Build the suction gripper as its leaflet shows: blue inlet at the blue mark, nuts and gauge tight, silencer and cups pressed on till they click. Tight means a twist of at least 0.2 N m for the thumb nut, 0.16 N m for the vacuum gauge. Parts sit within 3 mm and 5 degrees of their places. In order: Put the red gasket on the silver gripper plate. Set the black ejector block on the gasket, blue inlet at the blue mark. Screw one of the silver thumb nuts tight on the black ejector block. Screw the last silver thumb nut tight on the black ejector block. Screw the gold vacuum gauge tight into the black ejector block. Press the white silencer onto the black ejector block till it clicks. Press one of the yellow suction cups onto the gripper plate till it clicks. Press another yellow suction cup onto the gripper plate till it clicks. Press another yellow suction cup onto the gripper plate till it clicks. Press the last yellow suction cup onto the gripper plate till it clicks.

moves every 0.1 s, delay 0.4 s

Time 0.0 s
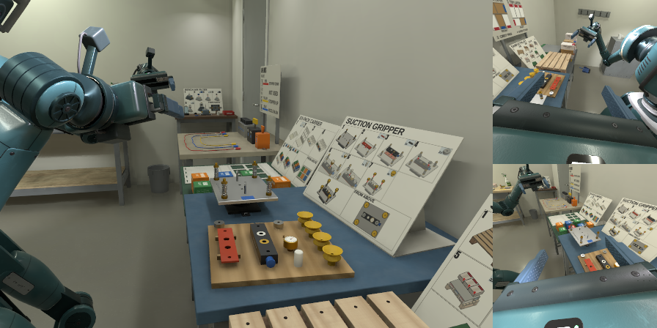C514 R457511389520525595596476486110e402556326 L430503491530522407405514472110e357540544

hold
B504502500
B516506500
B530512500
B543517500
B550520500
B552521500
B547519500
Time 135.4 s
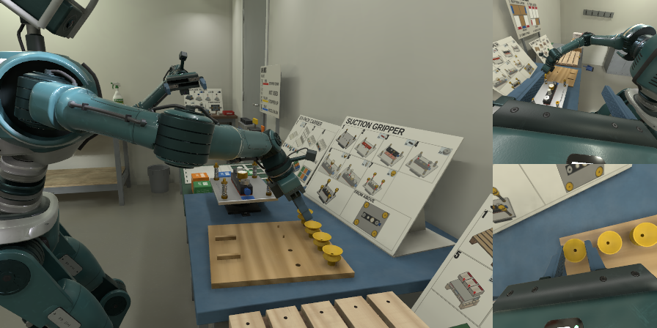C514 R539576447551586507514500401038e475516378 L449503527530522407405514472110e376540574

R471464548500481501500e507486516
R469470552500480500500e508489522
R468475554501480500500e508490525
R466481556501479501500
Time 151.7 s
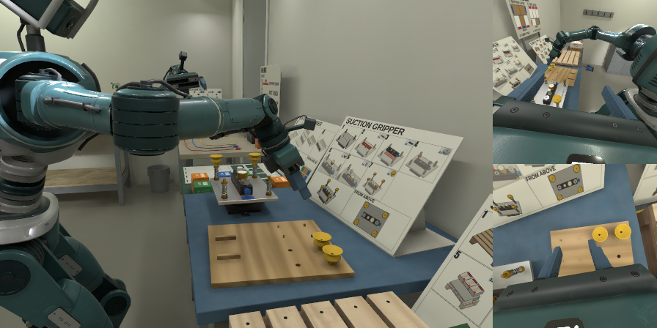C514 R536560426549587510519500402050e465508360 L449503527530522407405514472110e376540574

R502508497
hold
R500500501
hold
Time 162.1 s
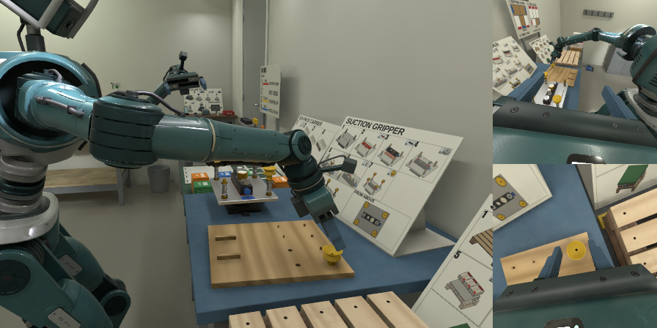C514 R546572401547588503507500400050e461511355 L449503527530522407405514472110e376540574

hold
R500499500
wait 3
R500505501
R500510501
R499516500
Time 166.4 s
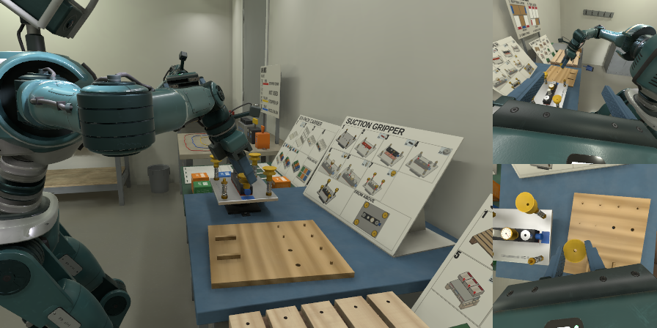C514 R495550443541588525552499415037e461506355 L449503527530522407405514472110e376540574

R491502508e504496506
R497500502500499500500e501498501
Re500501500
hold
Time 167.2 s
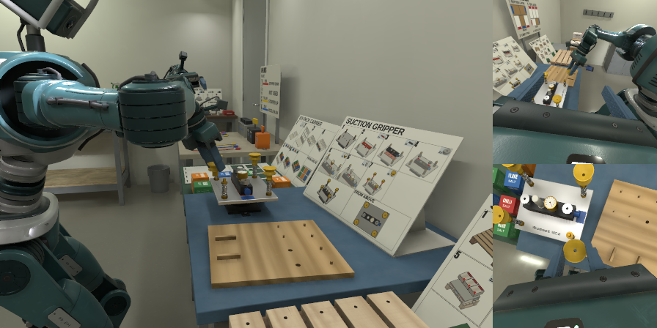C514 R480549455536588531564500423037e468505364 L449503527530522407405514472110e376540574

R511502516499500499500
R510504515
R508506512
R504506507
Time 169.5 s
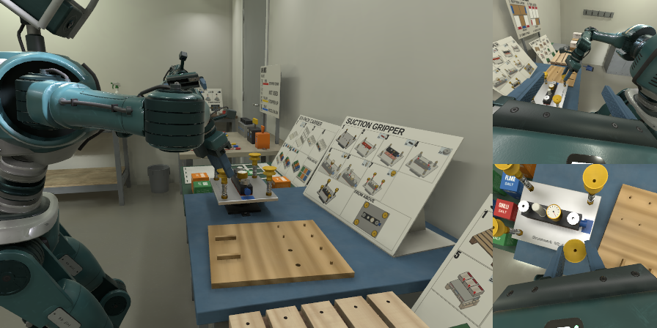C514 R486556463537588529564498423037e473509372 L450503527530522407405514472110e376540574

R500498500
R500494500
R500487500
R499480500
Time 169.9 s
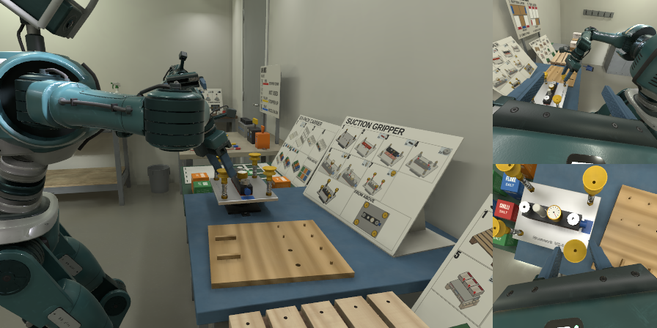C514 R486556463537588529564498423051e473509372 L449503527530522407405514472110e376540574

R495474499
R489471498e500485500 Le499500500
R480468496500500500530e500484501
R472468494e499482500
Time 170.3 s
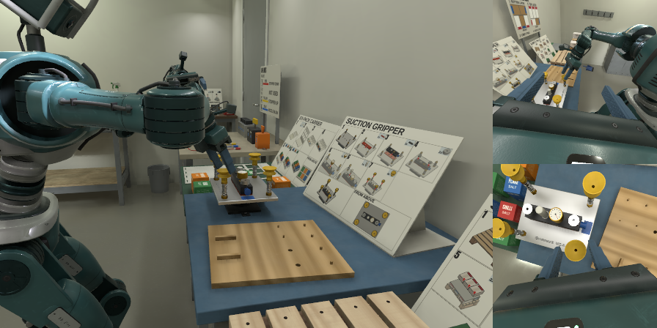C514 R485550463537588529564498423050e473507372 L449503527530522407405514472110e376540574

R467471493e500484502
R465476493e501486505
R470481494e501486505
R478488495
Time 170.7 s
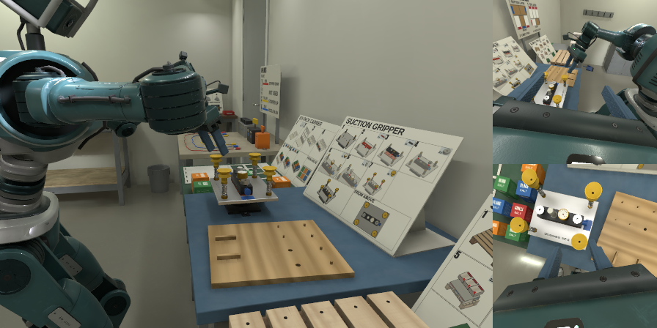C514 R477537461537588530564498424061e473500372 L449503527530522407405514472110e376540574

R487493498
hold
R499500500
hold
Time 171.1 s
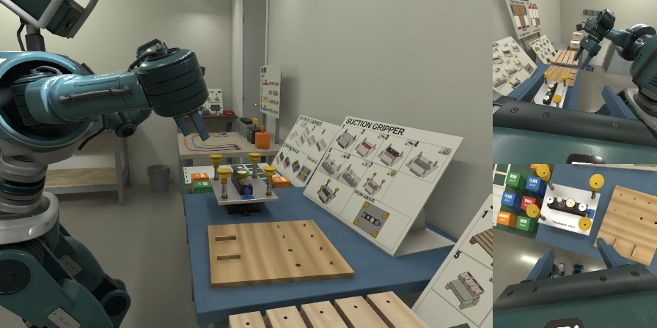C514 R465529458538588530564498423080e473494374 L449503527530522407405514472110e376540574

hold
hold
hold
hold
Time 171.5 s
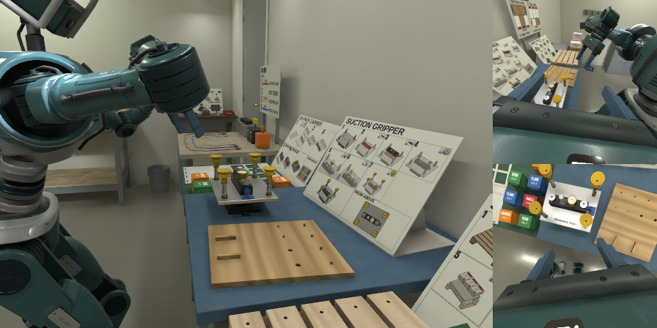C514 R464528458537588529564498423080e473494374 L449503527530522407405514472110e376540574

hold
hold
hold
hold
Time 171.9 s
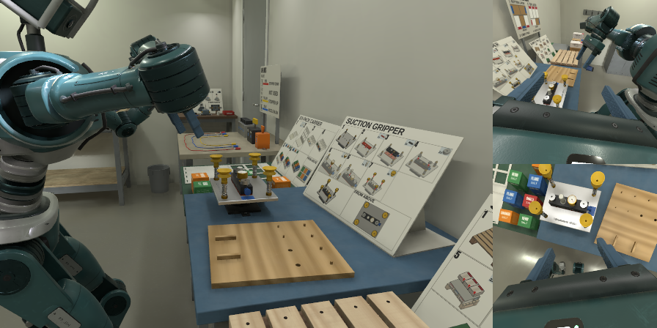C514 R464528458537588529564498423080e473494374 L449503527530522407405514472110e376540574

hold
hold
hold
hold
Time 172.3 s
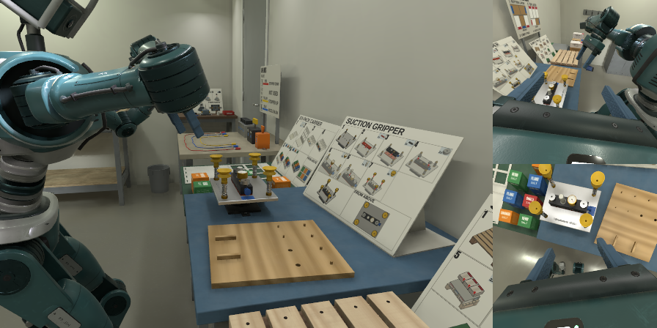C514 R464528458537588529564498423080e473494374 L449503527530522407405514472110e376540574

done
